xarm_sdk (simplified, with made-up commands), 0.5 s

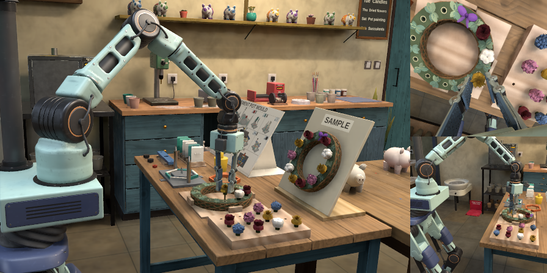R 548 124 94, 0 0 -100, 54 -84 0, 31. Base. Camera -99 -1051 551, 43 88 -21, 90 -43 3
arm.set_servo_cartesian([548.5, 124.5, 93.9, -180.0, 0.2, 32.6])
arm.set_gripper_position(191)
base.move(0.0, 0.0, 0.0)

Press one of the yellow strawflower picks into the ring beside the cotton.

arm.set_servo_cartesian([548.5, 124.8, 66.6, -180.0, 0.0, 32.5])
arm.set_gripper_position(172)
